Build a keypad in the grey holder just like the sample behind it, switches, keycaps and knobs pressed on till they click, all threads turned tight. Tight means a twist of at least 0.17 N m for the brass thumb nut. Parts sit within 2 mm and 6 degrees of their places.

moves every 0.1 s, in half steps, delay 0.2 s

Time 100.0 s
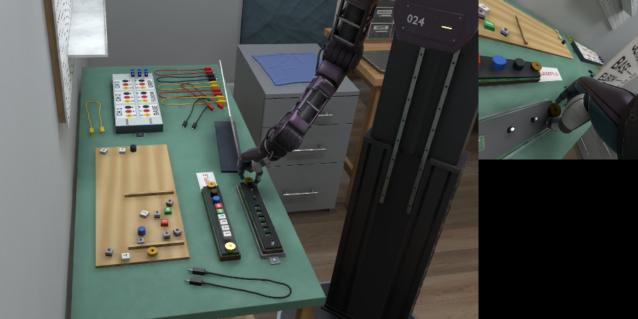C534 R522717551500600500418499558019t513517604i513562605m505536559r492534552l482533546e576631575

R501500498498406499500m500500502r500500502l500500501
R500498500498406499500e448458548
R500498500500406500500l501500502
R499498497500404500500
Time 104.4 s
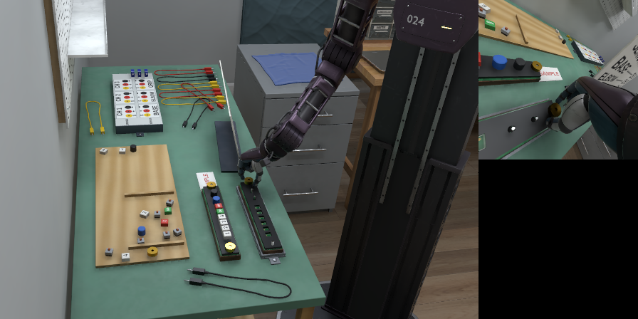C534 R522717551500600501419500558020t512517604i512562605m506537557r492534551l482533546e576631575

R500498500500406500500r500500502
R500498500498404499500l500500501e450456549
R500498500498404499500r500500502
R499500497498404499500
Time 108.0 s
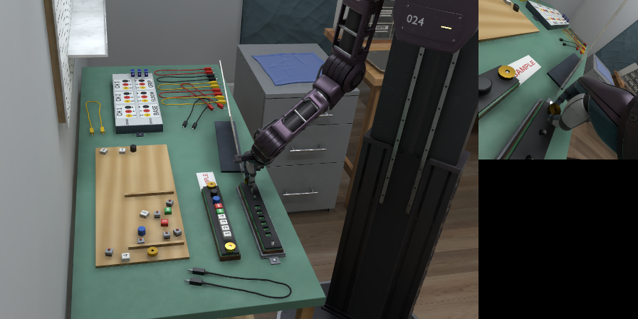C534 R523718551500600500473500596010t513523604i513554605m506537553r492535547l482535543e576637560

R499500497500440500500t499494500i500505500
R499500497500420500500t499493500i500506500m500499505r500500502l501499502e496472575
R500500500500408500500t500497500m500499507r500499505l501499504
R502500501500404500500i500502500m499500507r500500504e476458585
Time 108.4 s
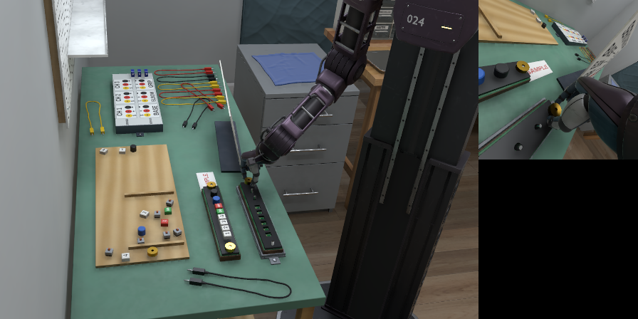C534 R522718551500600500442500581017t512519604i513559606m506537553r492534548l482534543e577635566

R502498501500406500500m499500505r500500503
R501498498498406499500r500500502l500500501
R501500498498406499500m500500502l500500501e454456556
R501500498498404499500r500500502l500500501
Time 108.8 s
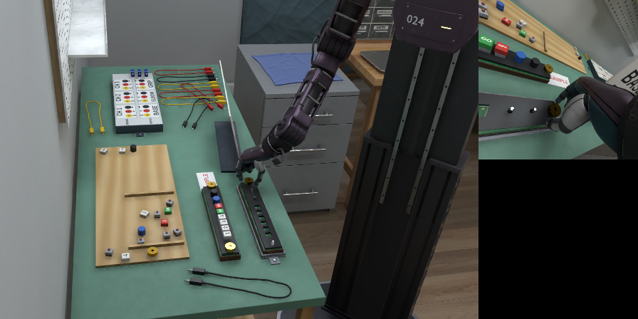C534 R523718551500600501404500528020t512517604i513562606m505536561r492534552l482533547e573627582

R500498500500406500500l500500501
R499498497499406502500r500500502l500500501
R497498495497406501500l500500501
R501500498500412500500l500500502
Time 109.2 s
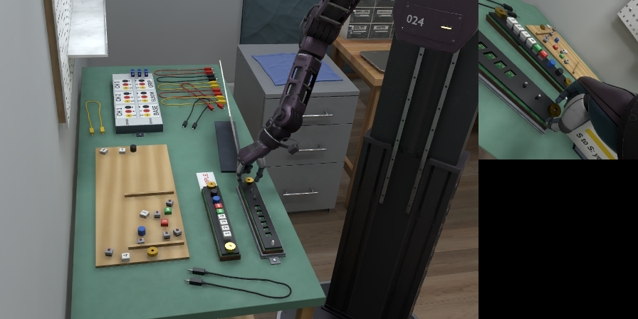C534 R523718551500600500407500463020t512517604i513562606m505536562r492534554l482533548e564619592

R503500503503442499500
Re520510492
hold
hold
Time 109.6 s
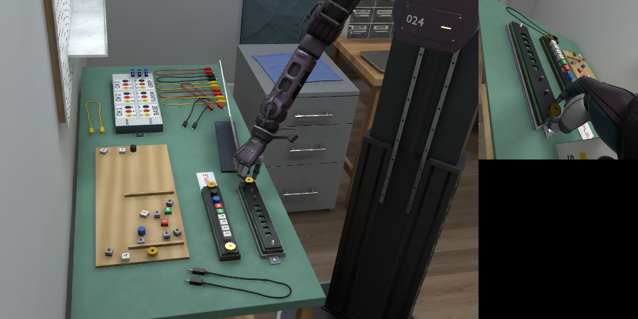C534 R523718551500600500437500423020t512517604i513562606m505536562r492534555l482533550e565619592

hold
R501500498500504500500t500504501i500494500
R501500498500508500500
R501498498500514500500t500505500i500494500
R499498496500518500500t500506500i500494500
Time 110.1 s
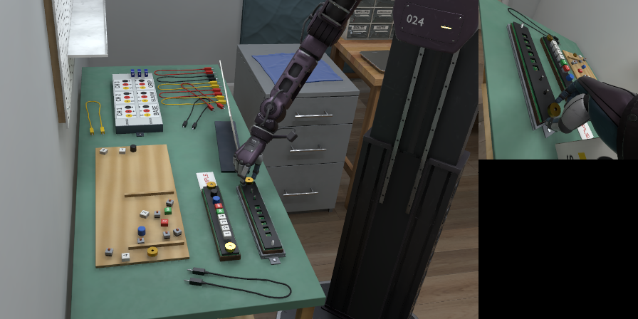C534 R523718551500600500436500423019t512517604i513561606m505536562r492534555l482533550e567619592

R499500496500526500500t500506500i500494500
R499500496500538500500t500502500i500499500
R499500497500560500500t501506498i501494498l500500499
R501500498500580500500t503512496i502489496m500500498r500500498l500500498
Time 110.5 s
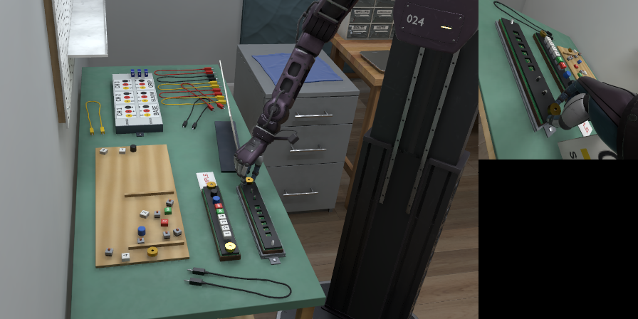C534 R522718551500600500427500432011t512522605i513555606m505536562r492534555l482533550e562617593

R503500499501590498500t503517495i502485495m500500497l501500498e525524481
R503500497501594498500r500500497l501500498
R501500496500594500500i502485495m500500497l501501498
R501500496502594501500m500500497r500500498e544542449
